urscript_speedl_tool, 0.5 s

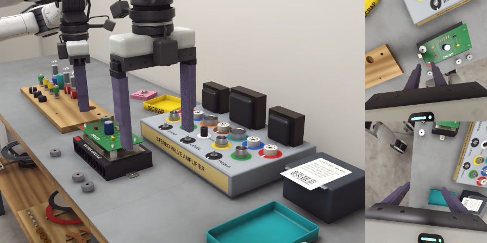R -49 272 648, 0 100 0, 83 0 56, 108. L -262 342 1013, 0 100 0, 31 0 -95, 34. Camera 1288, -1 36 93, 100 3 0

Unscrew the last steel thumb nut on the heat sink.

speedl(in_tool([0.000, 0.000, 0.000, 0.00, 0.00, 0.00]), a=5) # right
rq_move(41) # right
speedl(in_tool([0.094, -0.014, 0.045, 0.00, 0.00, 1.72]), a=5) # left
rq_move(187) # left
